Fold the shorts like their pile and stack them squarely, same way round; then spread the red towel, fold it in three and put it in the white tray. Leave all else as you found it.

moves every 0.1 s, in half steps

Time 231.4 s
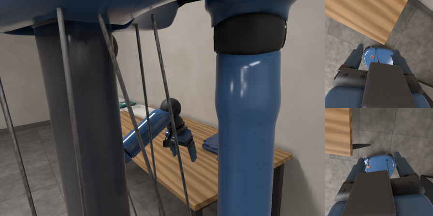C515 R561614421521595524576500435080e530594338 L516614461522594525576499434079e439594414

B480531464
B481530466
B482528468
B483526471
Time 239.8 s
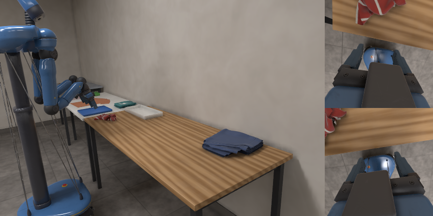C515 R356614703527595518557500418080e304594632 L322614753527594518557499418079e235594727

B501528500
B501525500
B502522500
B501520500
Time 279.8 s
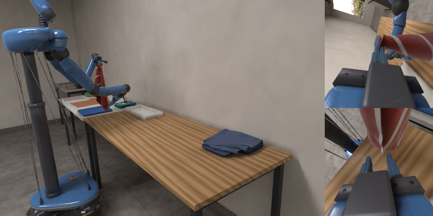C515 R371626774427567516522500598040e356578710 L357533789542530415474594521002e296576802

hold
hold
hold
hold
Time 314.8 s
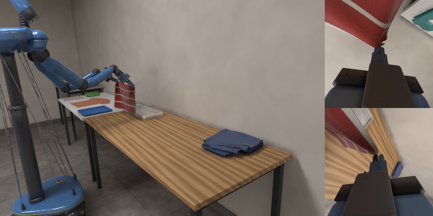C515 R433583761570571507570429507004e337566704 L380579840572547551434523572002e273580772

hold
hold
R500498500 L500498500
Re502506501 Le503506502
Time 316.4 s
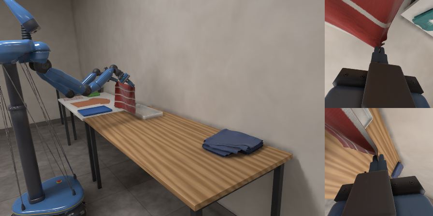C515 R433583761570571507571429507004e341579708 L380578840572547551434523572002e280594776

Re508522509 Le516524509
Re508522509 Le516524509
Re508520509 Le516524509
Re508520509 Le516524509
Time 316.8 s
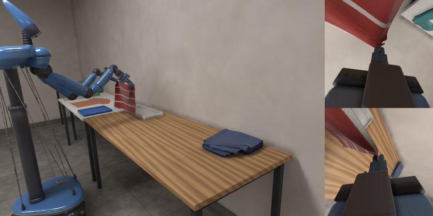C515 R433583761570571507570429507004e343584710 L380578840572547551434523572002e283600778

Re510520510 Le516522509
Re508520509 Le516522509
Re508518509 Le516520509
Re508518509 L498500499e516520509
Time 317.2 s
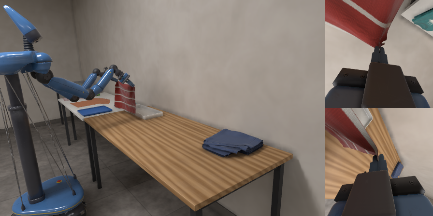C515 R433583761570571507570429507004e345588712 L380578840572547551434523572002e287605780

Re509516508 Le516520509
Re508514507 Le512514507
R500500500e504510505 Le510510506
Re502508504 Le507508504
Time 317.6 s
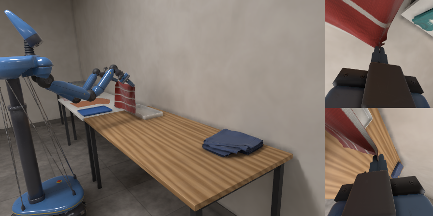C515 R433583761570571507570429507004e347591713 L380578840572547551434523572002e289608782

Re502506504 Le505508503
L500500500
hold
hold
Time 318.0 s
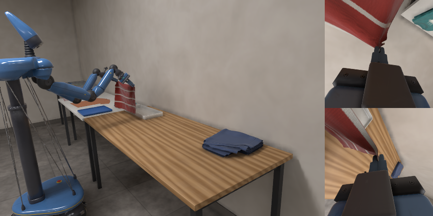C515 R433583761570571507570429507004e347592714 L380578840572547551434523572002e290609782

hold
hold
R497504498 L497504498
R496510495 L495510497
R492514493 L495516497
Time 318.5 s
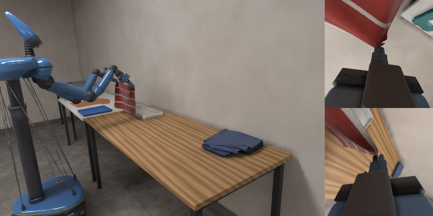C515 R432584761570571507571429507004e347593713 L380580840572547551434523572002e289610782

R491514492 L493518496
R489520491 L491522492
R487524490 L489526491
R485524489 L487528490
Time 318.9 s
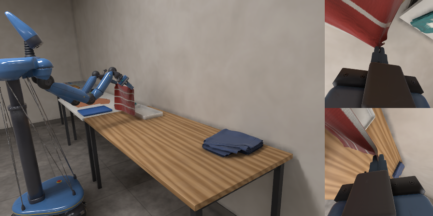C515 R430589759570571507570429507004e345598712 L378585838572547551434523572002e287614780

R483526486 L484530488
R478528483 L478530485
R473528482499502497500 L475530483501500498500
R470528480 L472530481
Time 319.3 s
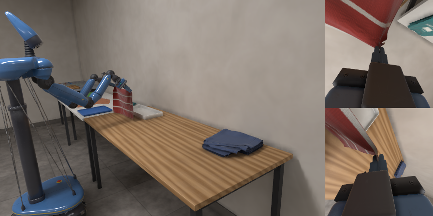C515 R426594756571570507570429506004e340606709 L374591836572546551434523572002e281620777

R469530478 L468532479501500498500
R467528477501500498500 L465530477504500498500
R465528477 L463528476
R465528477499502497500 L463528476501500498500
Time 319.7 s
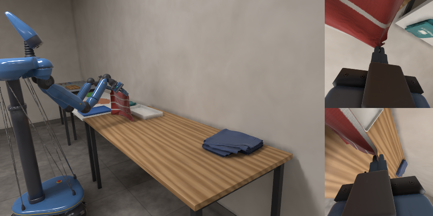C515 R419600751572569507569428506004e334615704 L367598831573544552435523572002e272628771

R465528477499502497500 L463528476502500497500
R465528477 L463528476
R465528477501502498500 L463528476501500498500
R466530478 L463530476501500498500
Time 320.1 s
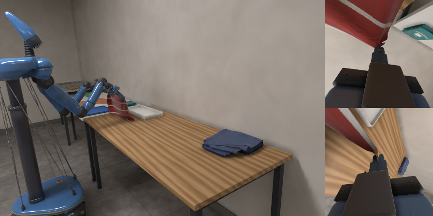C515 R410608745573568506568426505004e327622699 L358605825574542552435524573002e262634765

R468530479499500497500 L465530477502500497500
R470532480499500497500 L466532478504500498500
R470534480 L468534479504500498500
R472534481501502498500 L470534480
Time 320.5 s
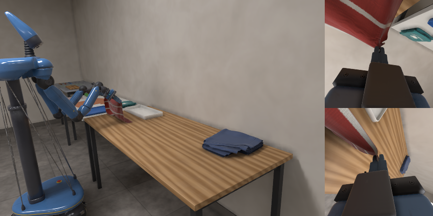C515 R403615741574567506566425505004e320629693 L350612820575539553436524573002e251639759

R472534481 L471536479502500497500
R472536481499500497500 L471536479
R473534482 L472534481502500497500
R484520488 L483520490
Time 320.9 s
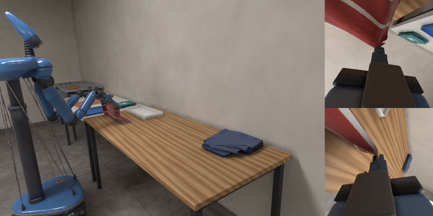C515 R397622737575565505565424504004e312634685 L344619816576537554436524573002e240641752

L495506497
hold
hold
hold
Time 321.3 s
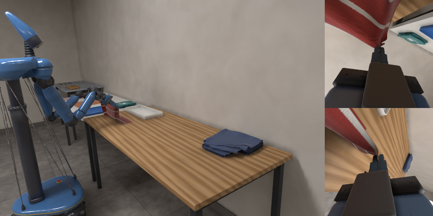C515 R396624736575565505565424504004e312635685 L343621815576537554436524573002e238642752

hold
hold
hold
hold
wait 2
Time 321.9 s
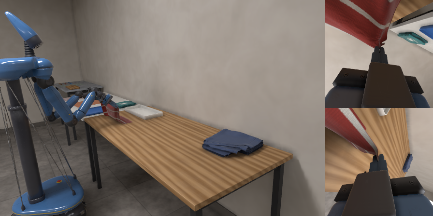C515 R396624736575565505565424504004e312635685 L343621815576537554436524573002e238642752

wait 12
R498500499 L498500499
R495504497 L495504497
R491506495 L491508495
R488510493 L488510493
